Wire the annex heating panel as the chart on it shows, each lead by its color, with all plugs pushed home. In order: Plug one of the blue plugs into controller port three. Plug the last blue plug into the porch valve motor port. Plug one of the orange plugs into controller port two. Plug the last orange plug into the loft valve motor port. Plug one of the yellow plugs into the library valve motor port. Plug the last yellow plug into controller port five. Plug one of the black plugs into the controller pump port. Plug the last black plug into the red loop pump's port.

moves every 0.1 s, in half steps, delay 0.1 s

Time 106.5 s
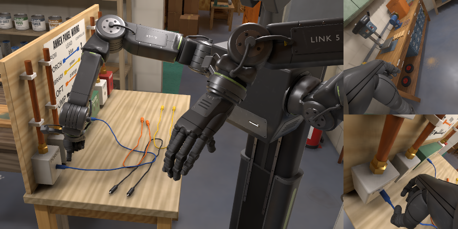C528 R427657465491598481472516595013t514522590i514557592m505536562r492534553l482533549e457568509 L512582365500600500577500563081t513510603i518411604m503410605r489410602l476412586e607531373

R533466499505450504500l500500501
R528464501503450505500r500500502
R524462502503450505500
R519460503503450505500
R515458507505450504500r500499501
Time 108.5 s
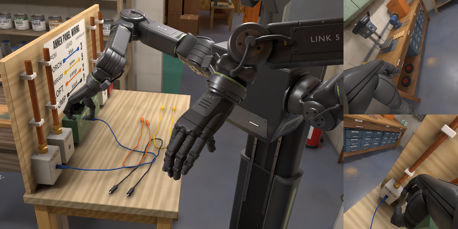C528 R437625469502599488400501490013t514522590i514557592m505536562r492533556l482533550e470573552 L512582365500600500578500563081t513510603i518411604m503410605r489410602l476412586e606531373

R505488504502486501500e505514510
hold
hold
R503498500
hold
hold
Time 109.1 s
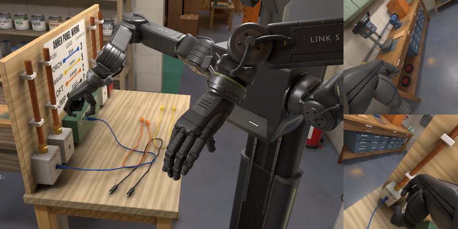C528 R438623469502599489401501484013t514522590i514557592m505536562r492533556l482533550e471575554 L512582365500600500578500563081t513510603i518411604m503410605r489410602l476412586e606531373

hold
Lm500501500
Li498500500m500513500r500507501l500501501
Li497500500m500540488r500532497l501517506
Li496500500m501546471r501553476l505544499
Li497500500m502534461r502545460l506552476
Lm502514470r501521460l504533460
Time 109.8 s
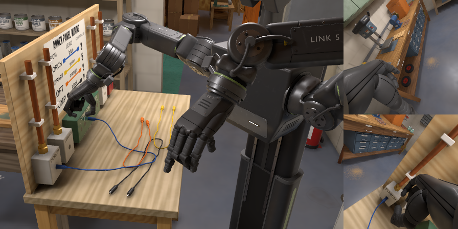C528 R438623469502599489401501484013t514522590i514557592m505536562r492533556l482533550e471575554 L512582365500600500577500563063t513510603i514411604m504460577r491463579l481457583e606531373

Lm501504486r501503477l501509469
Lm500501495r500500492l500500487
Lm500500499r500500497l500500496
L504500498
L509500492497502500500
L518502479494504500500l501500499
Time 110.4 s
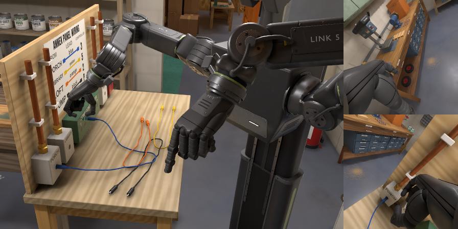C528 R438623469502599489401501484013t514522590i514557592m505536562r492533556l482533550e471575554 L512582365500600500578500563061t513511603i513411604m505463563r491467556l482468551e607531373

L531504463490508502500e534512494
L544508445485514503500e548520493
L558514431480520502500e565528492
L570522423475526502500e578542488
L580536421470532501500e588556486
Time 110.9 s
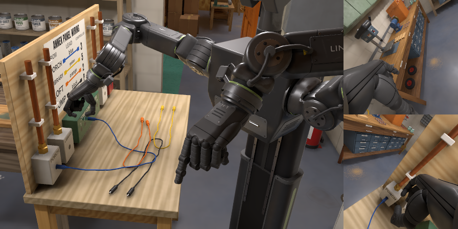C528 R438623469502599489401501484013t514522590i514557592m505536562r492533556l482533550e471575554 L519584355499600491583506556061t513511603i513411604m505463563r491467555l482468550e617536372

L583552427467538501500e595572484
L579568438465548501500e598588484
L568584458461558503500e595610481
L545594484454568508500e586632479
L513590506446574517500
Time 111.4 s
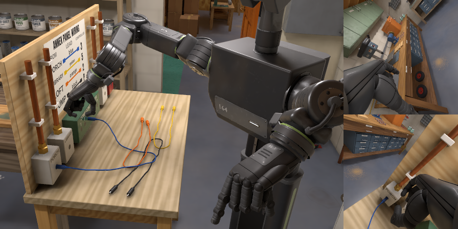C528 R438623469502599489401501484013t514522590i514557592m505536562r492533556l482533550e471575554 L534596341490595469595518525061t513511603i513411604m505463563r491467555l482468550e637555368

L474564518433576532500e548660478
L438526526419574546500e516660475
Re500500497 L407490544408574559500e488662471
L386464579399576566500e456656465
L370448631389584571500e422644460
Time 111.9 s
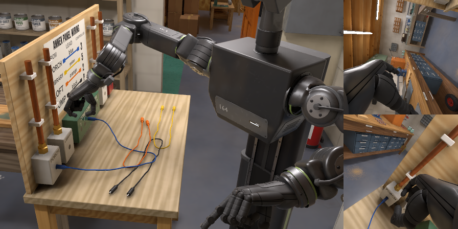C528 R438623469502599489401501484013t514522590i514557592m505536562r492533556l482533550e470575554 L525603343446562443584539462061t513511603i513411604m505463563r491467555l482468550e641587363

L368440689381594575500
L380440750371604577500
L408454800363610581500e335564457
L446480826356616583500e320530462
L485514820350616580500e315494471
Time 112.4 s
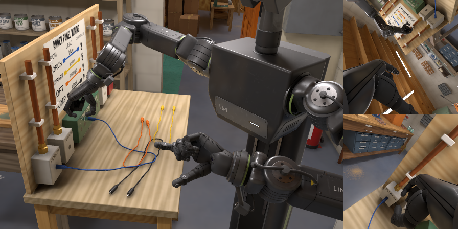C528 R438623469502599489401501484013t514522590i514557592m505536562r492533556l482533550e470575554 L499590387404480480520503402061t513511603i513411604m505463563r491467555l482468550e614606354

L513552781347610575500e324458479
L527588725347600569500e335430491
L526616661345590565500e348412502
L518634599344582559500e363392512
L506642545346576555500e373384526
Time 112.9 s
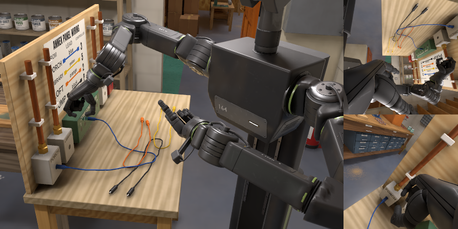C528 R438623469502599489401501484013t514522590i514557592m505536562r492533556l482533550e471575554 L502602440443469576483414452061t513511603i513411604m505463563r491467555l482468550e582594352

L494640498347572551500e389376534
Re500496500 L485630459347568544500e396374548
L474614425351564539500e405376559
L465588402355560534500e415378569
L460560387363554528500e425392573
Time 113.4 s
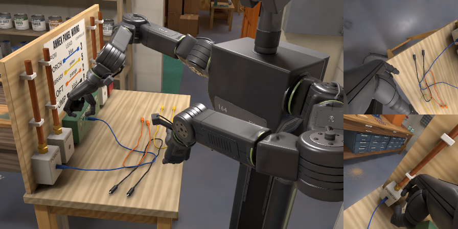C528 R437623469502599489401501484013t514522590i514557592m505536562r492533556l482533550e471575554 L502632437486550585517416552061t513511603i513411604m505463563r491467555l482468550e562571361

L458532383374548524500e439400574
L458506388388540520500e450416571
L459488403405532516500e461430564
L465478421423524513500e470446553
L474478441443516512500e478462542
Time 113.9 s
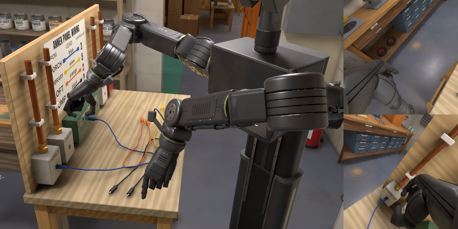C528 R437623469502599489401501484013t514522590i514557592m505536562r492533556l482533550e471575554 L493639413493596527548480585061t513511603i513411604m505463563r491467555l482468550e553554374

L484482463464510509500e487476528
hold
hold
L501498498497500500500
hold
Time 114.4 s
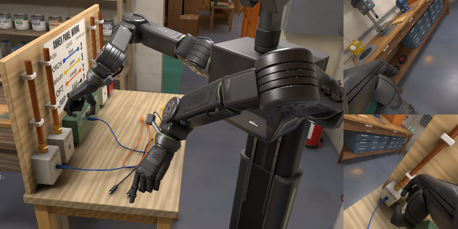C528 R437623469502599489401501484013t514522590i514557592m505536562r492533556l482533550e471575554 L490636406490599507554500584061t513511603i513411604m505463563r491467555l482468550e551551377

hold
hold
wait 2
L507498501
hold
hold
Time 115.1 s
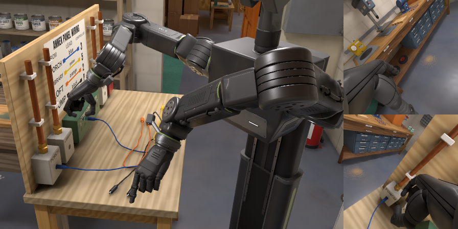C528 R437623469502599489401501484013t514522590i514557592m505536562r492533556l482533550e471575554 L490636406490599506554500584061t513511603i513411604m505463563r491467555l482468550e551551378

hold
hold
hold
R503498500499500502500
R503498503
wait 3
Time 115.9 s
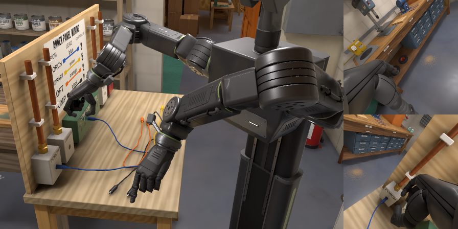C528 R437623470502599488401500484013t514522590i514557592m505536562r492533556l482533550e471575554 L490636406490599506554500584061t513511603i513411604m505463563r491467555l482468550e551551378

hold
hold
hold
hold
R504498498
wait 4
B499497494
B497490484
B495483473
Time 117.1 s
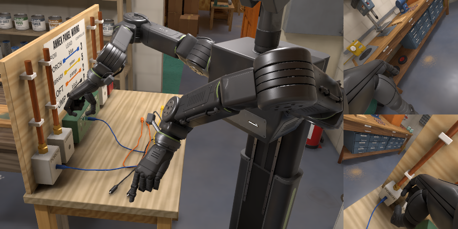C528 R437623473501599489401500486013t514522590i514557592m505536562r492533556l482533550e472575558 L489636409490599507555500583061t513511603i513411604m505463563r491467555l482468550e548551380

B492477462
B490472451
B488467443
B486463436
B484459430
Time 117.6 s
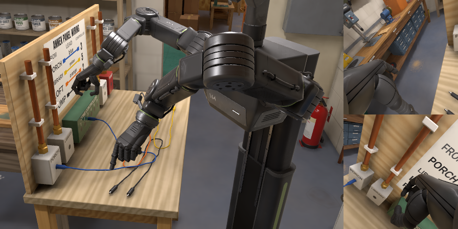C528 R433623518499599488400500506013t514522590i514557592m505536562r492533556l482533550e484575594 L472636445492599509570500571061t513511603i513411604m505463563r491467555l482468550e525551404

B484457426
B483456423
B483455422
B483455423
B484457427
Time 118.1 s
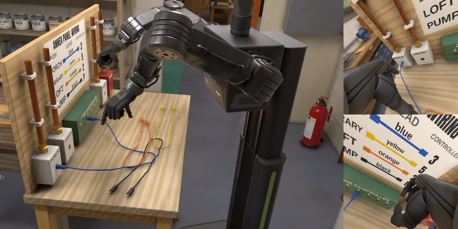C528 R444624584496599488406500534013t514522590i514557592m505536562r492533556l482533550e515575641 L460636503494599510588500548061t513511603i513411604m505463563r491467555l482468550e499551448

B485460431
B486464437
B488468445
B490473454
B493479464
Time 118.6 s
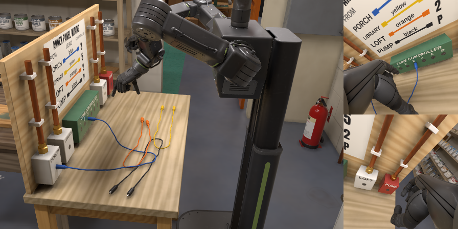C528 R466623631493599490416500554013t514522590i514557592m505536562r492533556l482533550e547575671 L463636548497599511596500527061t513511603i513411604m505463563r491467555l482468550e489551486

B495485474
B497491486
hold
hold
hold
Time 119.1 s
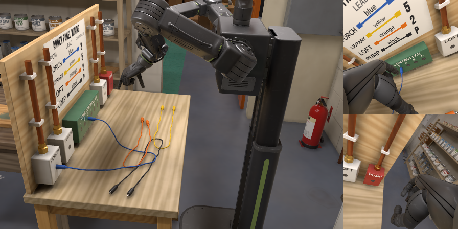C528 R472623640493599490419500559013t514522590i514557592m505536562r492533556l482533550e555575677 L465636558497599512598500522061t513511603i513411604m505463563r491467555l482468550e488551494

hold
hold
L510510503t500498501i500502501
L519526503t500493501i500507501
L533552504t500490499i500511497
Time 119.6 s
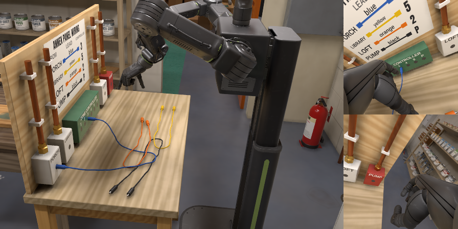C528 R472623640493599490419500559013t514522590i514557592m505536562r492533556l482533550e556575677 L466637559497599512598500522057t513509604i513414605m505463563r491467555l482468550e488552496

L548576509t500488494i500512491
L558596515i500509488
L563606519i500509489
L561614518t496505494i500510494
L555616513t499504489i501510497e482604555
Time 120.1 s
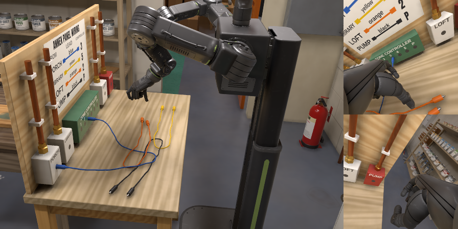C528 R472623640493599490419500559013t514522590i514557592m505536562r492533556l482533550e556575677 L476656562497599511598500522031t514493604i513434592m505463563r491467555l482468550e483564507

L546608510t499500488i501505499e485610540
L536592507t500491492i500505500e487606518
L524560502t501489495i500504500e494576508
L514532502t501489498e496544499
Lt500496499
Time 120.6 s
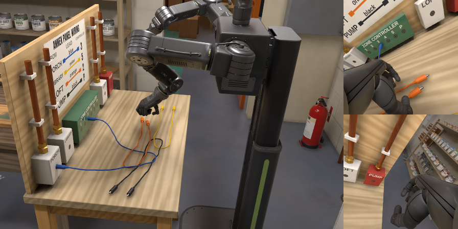C528 R472623640493599490419500558013t514522590i514557592m505536562r492533556l482533550e556575677 L483673563498599512598500522018t514484591i514442591m505463563r491467555l482468550e481582511

Lt500499500
Lt500499500
Lt501496500
Lt501496499i501505499m500500499l500500499
Lt500498500i500500501
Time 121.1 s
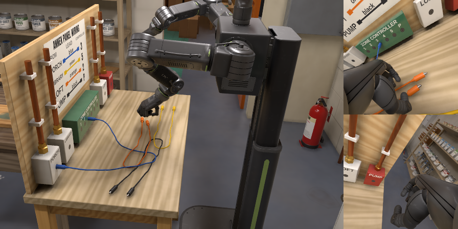C528 R472623640493599490419500559013t514522590i514557592m505536562r492533556l482533550e556575677 L483673564498599512598500522013t514479591i514444591m505463562r491467555l482468550e481583511

L501502498t500496499i500504499
L500510500t500500501i500498500m500500501
L497524503t500501500i500498500
L498538506502498501500e500550497
L498544506e501560496
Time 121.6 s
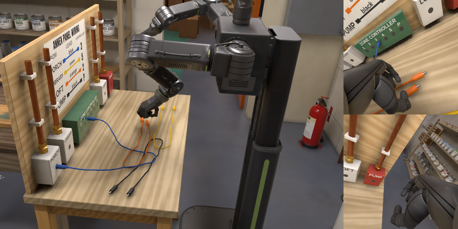C528 R472623640493599490419500559013t514522590i514557592m505536562r492533556l482533550e556575677 L482676564497599512597500522013t514478590i515443591m505463563r491467555l482468550e481586512

L499544504e503556500
L499536502e503536503
L500528500e503524505
L500518500e503518505
hold
